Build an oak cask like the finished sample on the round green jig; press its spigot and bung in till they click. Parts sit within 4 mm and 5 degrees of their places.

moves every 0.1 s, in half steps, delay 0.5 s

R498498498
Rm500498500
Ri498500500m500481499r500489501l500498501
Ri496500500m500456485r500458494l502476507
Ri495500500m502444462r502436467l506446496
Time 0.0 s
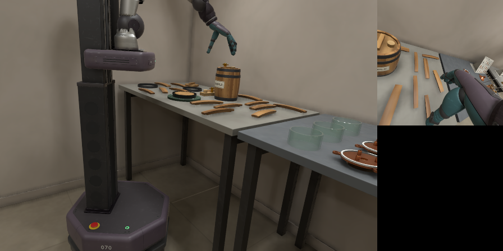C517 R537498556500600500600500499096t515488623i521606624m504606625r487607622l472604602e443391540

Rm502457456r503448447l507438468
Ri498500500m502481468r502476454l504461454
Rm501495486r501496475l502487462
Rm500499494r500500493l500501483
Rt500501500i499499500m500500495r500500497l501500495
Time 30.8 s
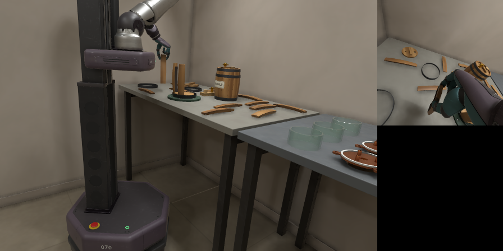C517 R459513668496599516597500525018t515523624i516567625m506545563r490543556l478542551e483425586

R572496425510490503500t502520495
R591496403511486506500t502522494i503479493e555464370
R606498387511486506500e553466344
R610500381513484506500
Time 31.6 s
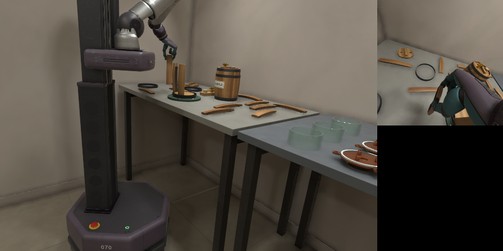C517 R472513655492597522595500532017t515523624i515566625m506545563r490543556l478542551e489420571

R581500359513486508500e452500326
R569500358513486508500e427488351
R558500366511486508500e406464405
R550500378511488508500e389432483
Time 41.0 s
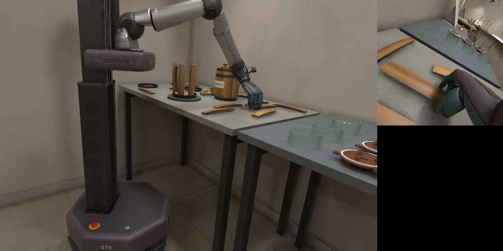C517 R589564559514598510558500418021t515521624i515570626m506544574r490540566l479539559e518455526

R509402507488500515500t501515497i502486497m500500497r500500497l501501497
R513402510488500517500m500500497r500500497
R518402515488500517500t501513497i501488497m500500497l500500498
R524406515487500519500t501514497i501487496m500500497r500500497l500500498
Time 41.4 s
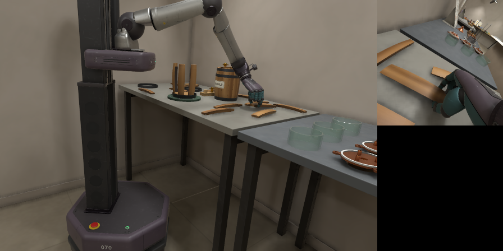C517 R589559559511599508558500418019t515522624i515568625m506544573r490540564l479539558e517453526

R533414525485500520500m500500497l500500498
R537422527483500522500m500500497r500501497l500501498
R529426524487500519500m500500497l500501498
R519424513492500511500
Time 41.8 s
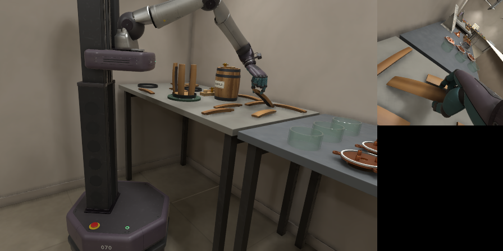C517 R591542561502600501558500418018t515523624i516567625m506544569r490540561l479540555e515446528

R506428503i502488497m500501498r499501499l500501499
R500436498
R498460500
Rr500502499
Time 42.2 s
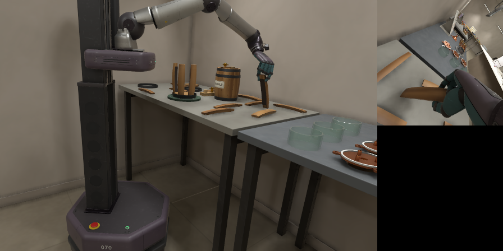C517 R597527565489599492558500418017t515523624i515566625m507544565r490540558l479540553e516447537

hold
hold
hold
hold
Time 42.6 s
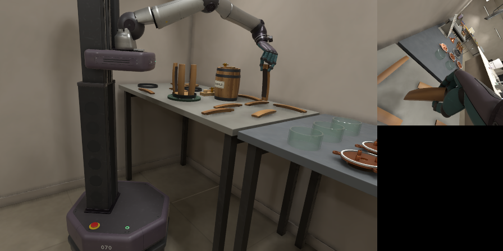C517 R598515566486599490558500418017t515523624i515566625m507545563r490541557l478541551e515446542

hold
R497496496
hold
hold
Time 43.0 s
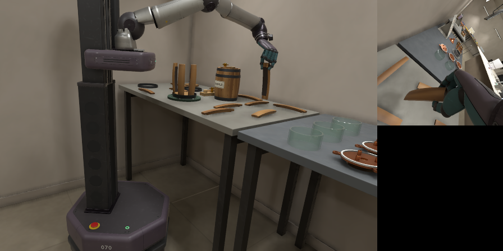C517 R598514566486599490558500418017t515523624i515566625m506545563r490543556l478541551e515446542

R498498498
hold
hold
R474498511498492502500t501519495i503483495
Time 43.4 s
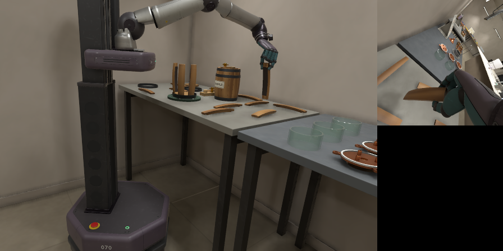C517 R598514566486599490558500418017t515523624i515566625m506545563r490543556l478541551e515445542

R446498525498486502500t501520494i503481494
R409498547497476504500t501521495i503480494
R383496559496468503500
R364496567495462505500
